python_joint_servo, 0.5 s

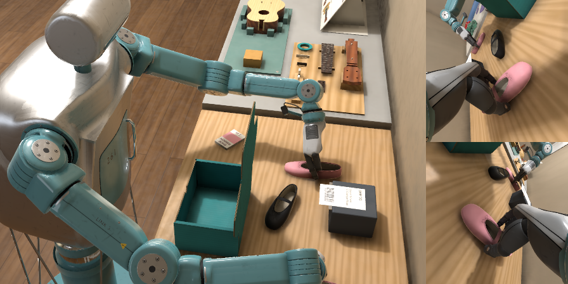R joints 69 20 -37 50 75 -73 -85, 670 -185 799, 29 -1 -96, 4 100 0, 33, tips 15 14 124, 15 79 125, 6 44 74. L joints 67 27 -38 54 81 -75 -88, 653 230 799, 28 0 -96, -1 100 0, 32, tips 15 -14 125, 15 -78 125, 6 -44 74. Torso joints 224. Base. Camera 580 -946 1801, -15 77 -62, 98 19 0
right.servo_j([1.205, 0.353, -0.654, 0.867, 1.310, -1.269, -1.477])
right.gripper.move(0.033)
right.move_thumb(0.015, 0.014, 0.124)
right.move_index(0.015, 0.079, 0.125)
right.move_middle(0.006, 0.044, 0.074)
left.servo_j([1.173, 0.476, -0.671, 0.937, 1.410, -1.304, -1.533])
left.gripper.move(0.032)
left.move_thumb(0.015, -0.014, 0.125)
left.move_index(0.015, -0.078, 0.125)
left.move_middle(0.006, -0.044, 0.074)
torso.move(0.224)
base.move(0.000, 0.000, 0.000)

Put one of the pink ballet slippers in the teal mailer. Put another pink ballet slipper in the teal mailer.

right.gripper.move(0.013)
right.move_thumb(0.016, 0.028, 0.123)
right.move_index(0.017, 0.062, 0.123)
right.move_middle(0.006, 0.044, 0.071)
left.gripper.move(0.014)
left.move_thumb(0.016, -0.028, 0.123)
left.move_index(0.017, -0.062, 0.123)
left.move_middle(0.006, -0.044, 0.071)
